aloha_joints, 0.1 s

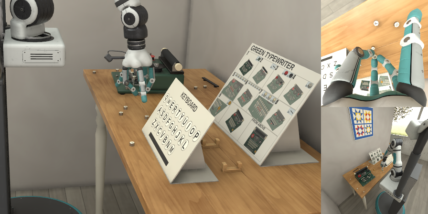R joints 34 15 133 6 27 -53, 402 -212 95, 11 -1 -99, 96 24 10, 12, tips 0 -13 146, 101 -33 139, 8 11 146, -9 11 146, -101 -33 139. Torso joints 669. Base. Camera 29 -1715 580, 27 90 -33, 96 -27 7
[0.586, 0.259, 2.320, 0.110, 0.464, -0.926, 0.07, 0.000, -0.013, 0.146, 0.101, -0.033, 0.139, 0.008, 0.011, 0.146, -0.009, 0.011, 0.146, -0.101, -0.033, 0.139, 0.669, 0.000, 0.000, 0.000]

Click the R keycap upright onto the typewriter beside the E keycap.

[0.424, 0.193, 2.399, 0.112, 0.419, -0.704, 0.00, 0.000, -0.009, 0.145, 0.105, -0.035, 0.136, 0.006, 0.008, 0.145, -0.007, 0.009, 0.145, -0.105, -0.034, 0.136, 0.669, 0.000, 0.000, 0.000]
